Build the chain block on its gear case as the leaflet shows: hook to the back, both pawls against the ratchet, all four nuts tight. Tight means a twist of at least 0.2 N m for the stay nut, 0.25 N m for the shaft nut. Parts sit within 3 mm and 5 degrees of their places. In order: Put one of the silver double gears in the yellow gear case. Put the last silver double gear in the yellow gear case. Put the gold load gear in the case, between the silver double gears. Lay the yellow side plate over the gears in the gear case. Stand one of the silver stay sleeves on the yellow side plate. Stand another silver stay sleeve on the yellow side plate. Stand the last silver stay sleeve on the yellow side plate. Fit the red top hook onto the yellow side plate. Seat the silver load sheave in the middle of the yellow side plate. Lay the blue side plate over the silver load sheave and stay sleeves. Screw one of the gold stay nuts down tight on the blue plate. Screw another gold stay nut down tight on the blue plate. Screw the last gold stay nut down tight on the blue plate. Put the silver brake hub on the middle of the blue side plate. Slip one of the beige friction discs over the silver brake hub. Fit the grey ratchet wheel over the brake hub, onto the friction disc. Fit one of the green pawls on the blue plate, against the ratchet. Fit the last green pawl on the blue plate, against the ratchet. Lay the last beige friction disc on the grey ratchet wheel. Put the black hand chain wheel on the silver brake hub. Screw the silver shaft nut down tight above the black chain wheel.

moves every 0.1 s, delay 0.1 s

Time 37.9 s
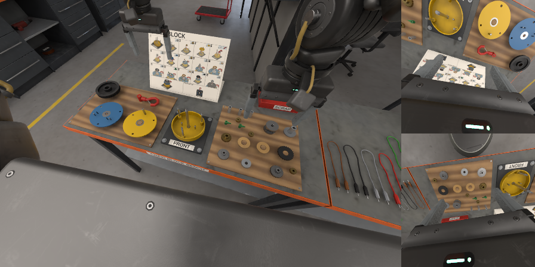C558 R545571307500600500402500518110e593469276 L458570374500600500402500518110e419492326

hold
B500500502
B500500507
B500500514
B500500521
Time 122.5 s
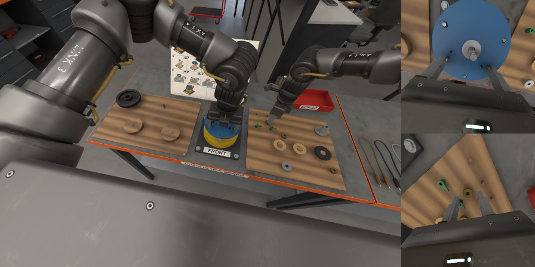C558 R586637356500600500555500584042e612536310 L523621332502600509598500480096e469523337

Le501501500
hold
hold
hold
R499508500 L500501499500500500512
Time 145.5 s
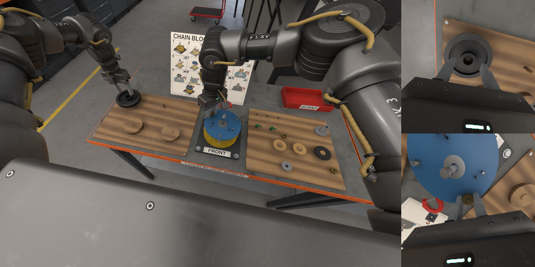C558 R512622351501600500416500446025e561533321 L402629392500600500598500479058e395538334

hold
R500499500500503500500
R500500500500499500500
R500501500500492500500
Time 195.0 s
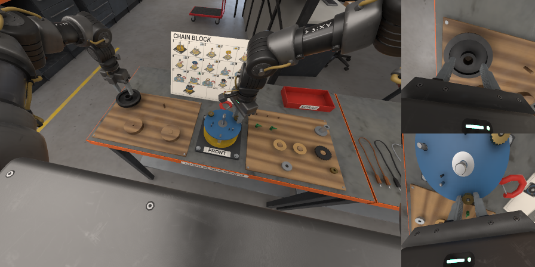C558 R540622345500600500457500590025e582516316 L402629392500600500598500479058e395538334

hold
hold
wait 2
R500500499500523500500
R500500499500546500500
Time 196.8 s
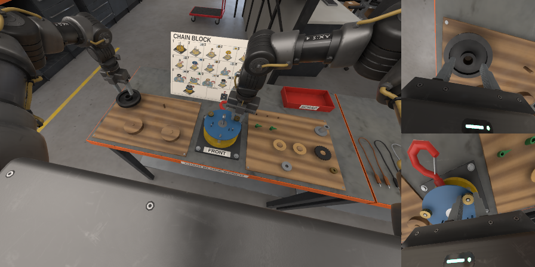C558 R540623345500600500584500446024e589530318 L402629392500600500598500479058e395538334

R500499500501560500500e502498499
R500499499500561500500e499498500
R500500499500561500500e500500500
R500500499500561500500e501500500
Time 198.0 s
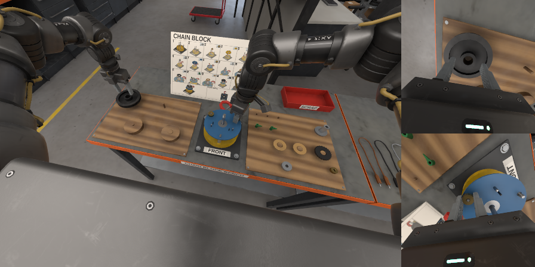C558 R540623345500600500444500417025e590531318 L402629392500600500598500479058e395538334

R500499500500556500500
R500499500500554500500
R500499500500536500500
R500500499
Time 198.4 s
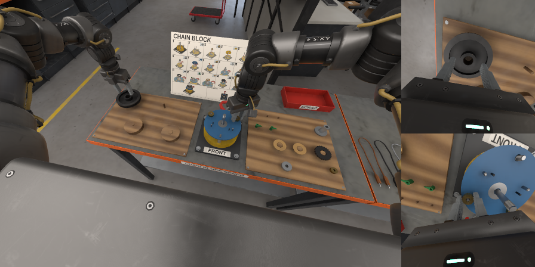C558 R540623345500600500404500473025e590532318 L402629392500600499598500479058e395538334

R500500499500504500500
hold
hold
R500500499500500500512
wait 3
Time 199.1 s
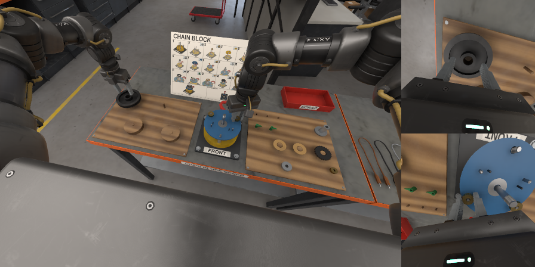C558 R540623345500600501402500480024e590533318 L402629392500600499598500479058e395538334

hold
hold
hold
hold
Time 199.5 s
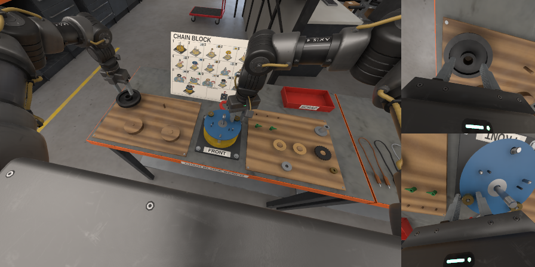C558 R540623345500600500402500480036e590533318 L402629392500600500598500479058e395538334

R501494500500498500500e500489498
R501484500500493500500e498476496
R505470497500485500500e502465492
R512459493500475500500e511462487
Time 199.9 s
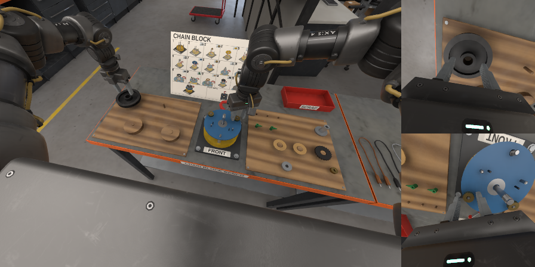C558 R540619345500600501404500474036e590528317 L402629392500600499598500479058e395538334

R522457488500465500500e522461481
R532465483499458500500e530466477
R539476480499454500500e535474476
R541487480499453500500e536483477
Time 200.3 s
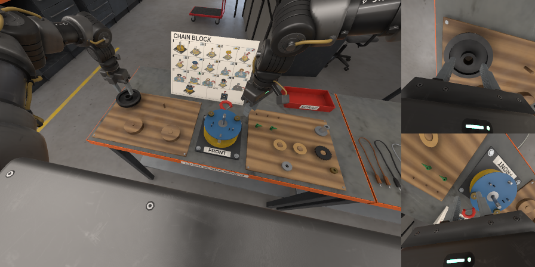C558 R552602339500600501433500426036e601511308 L402629392500600499598500479058e395538334

R540495480499452500503e535488477
R538501480500451500500
R536504481500451500500
R534506482500452499500
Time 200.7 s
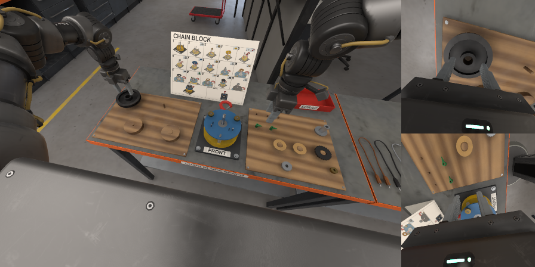C558 R567602331499600500494500400039e615508299 L402629392500600499598500479058e395538334

R534508483500453499500
R532509484500453500500e523500481
R531510484499452500500
R530510484500451499503
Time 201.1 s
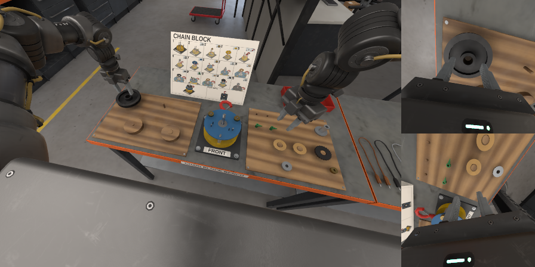C558 R580606325499600500556500417039e625509292 L402629392500600499598500479058e395538334

R530511484500452499500
R531512485500452500500e527515480
R531513484500453500500e527518479
R531514484500452500500
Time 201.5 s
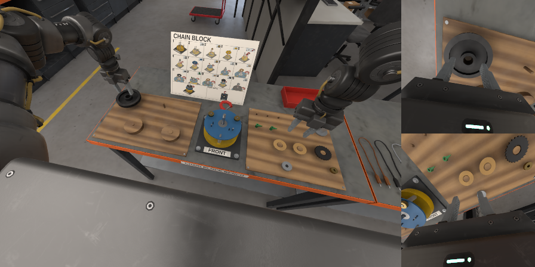C558 R592610319500600500595500468042e635514284 L402629392500600499598500479058e395538334

R531514484500452500500
R530515484500451500500
R531516484500452499500e523521476
R532517483500452499500
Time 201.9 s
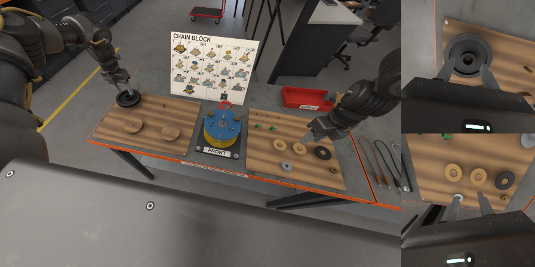C558 R603615313500600500597500526042e642518277 L402629392500600499598500479058e395538334

R534518483500452500500
R535519482500452500500
R537521481500452500500e521524465
R540524479500452500500
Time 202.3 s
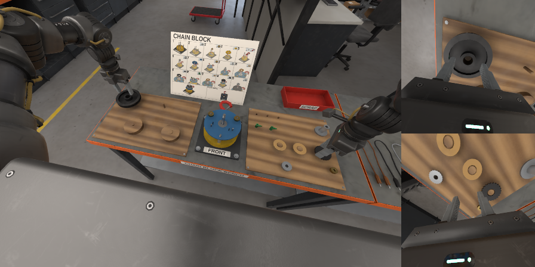C558 R618624306500600500554500584042e653529263 L402629392500600499598500479058e395538334

R542526478500455500500
R542526478500461499500e514524464
R535522482500471499500e511521469
R526516487500482499500e506515479
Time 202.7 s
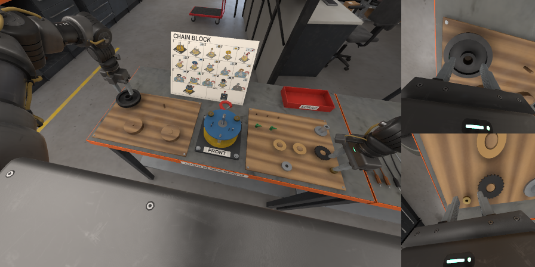C558 R633633299500600500508500600042e658537252 L402629392500600499598500479058e395538334

R515510492500490500500e503506488
R506504497e501502495
hold
hold
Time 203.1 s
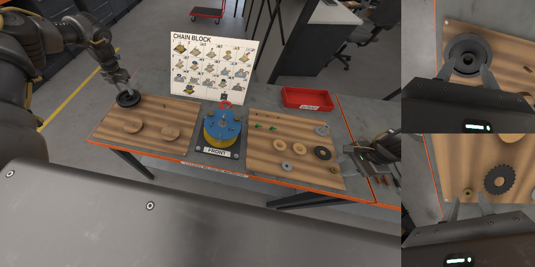C558 R638636296500600500495500600042e660540246 L402629392500600500598500479058e395537334

hold
R500508500
R500516500e500512503
R500519500
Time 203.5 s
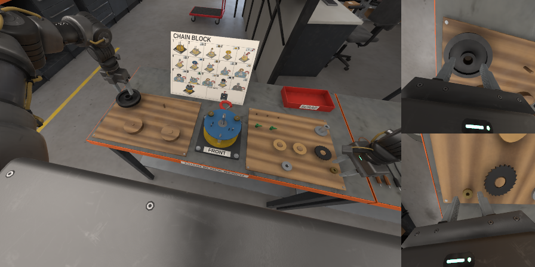C558 R638638296500600500496500600042e659540246 L402629392500600500598500479058e395538334

R500517500
R500510500
hold
hold
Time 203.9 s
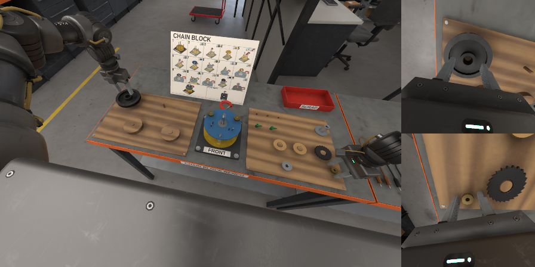C558 R638644296500600500496500600042e659544247 L402629392500600500598500479058e395537334

R500499500500500500472
R500500500
hold
hold
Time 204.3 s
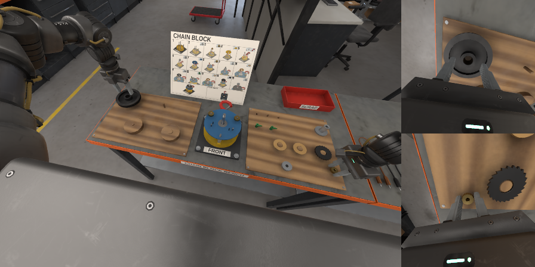C558 R638644296500600500496500600025e659544248 L402629392500600500598500479058e395537334

hold
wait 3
R496490501500499500500
R491480502500497500500
R479471505500494500500
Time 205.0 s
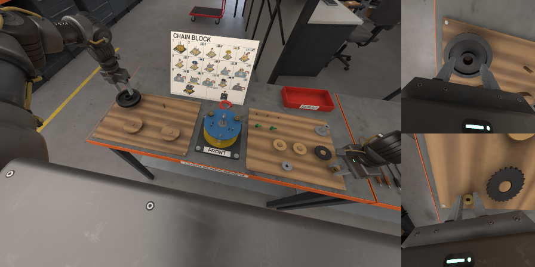C558 R637641296500600500495500600024e659544247 L402629392500600499598500479058e395537334

R467468507500491500500
R456469511500488500500
R451474512500486500500e488481535
R448479513499484500500
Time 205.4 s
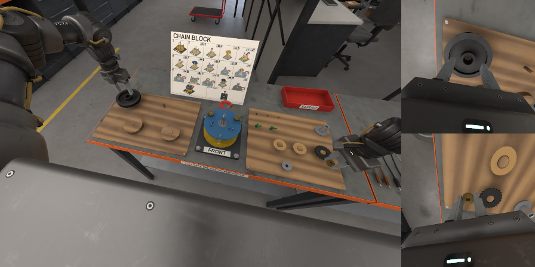C558 R624630299500600501482499598024e658539252 L402629392500600500598500479058e395537335

R447482513499483500500
R447484513500481500500
R447486513500480501500
R448488513500480501500e471485545
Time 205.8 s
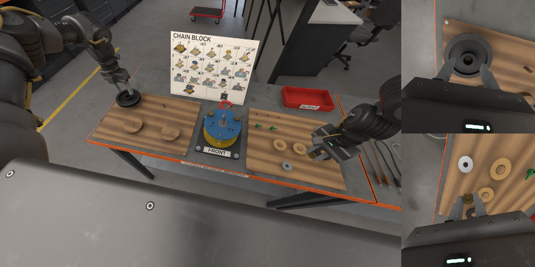C558 R603622304501600500458500591024e650532270 L402629392500600500598500479058e395537334

R448489512500481501500e466485545
R449490512500480500500e463486544
R449491512500480500500e461489541
R450492513500480500500e460490538
